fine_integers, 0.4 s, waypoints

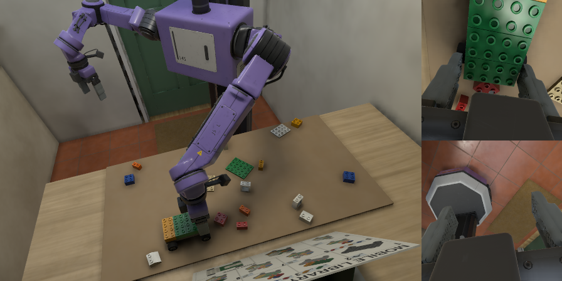R 400 -330 180, 0 0 -100, 0 -100 0, 94. L 592 316 63, -1 0 -100, -68 -74 0, 70. Base. Camera 844 597 754, -55 -44 -71, -54 83 -10
40017,-32980,17955,-31407,-27,-11,9400,59230,31643,6313,-29262,11395,115,7049,0,0,0

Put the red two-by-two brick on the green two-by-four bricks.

39996,-32993,17928,-31408,-27,-14,9400,58169,32483,8787,-28207,13761,93,7048,-11,-2,1
